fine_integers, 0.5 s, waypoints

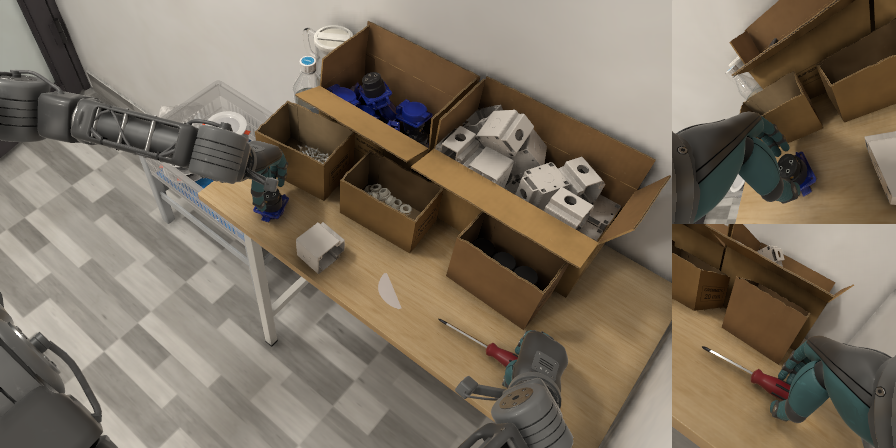R 558 -545 720, 22 16 -96, 97 10 24, 33, tips 15 23 124, 21 70 126, 4 70 125, -12 71 122. L 542 -36 754, 0 0 -100, -94 -34 0, 48, tips 15 -15 124, 24 -78 125, 6 -78 125, -10 -40 66. Base. Camera 91 -573 1579, 46 39 -80, 65 -76 0
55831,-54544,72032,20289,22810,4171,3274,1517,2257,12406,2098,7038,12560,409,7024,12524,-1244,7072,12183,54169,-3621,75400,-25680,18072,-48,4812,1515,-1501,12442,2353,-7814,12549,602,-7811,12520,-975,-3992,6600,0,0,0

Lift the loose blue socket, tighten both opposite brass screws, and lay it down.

55825,-54498,71892,20399,22777,4083,317,1858,5953,10987,1998,4732,11816,402,5763,12106,-1250,6157,12103,54168,-3609,75417,-25527,18209,-33,1244,1773,-5157,11395,2209,-5553,12097,601,-5633,11979,-975,-3992,6300,-13,-2,-1
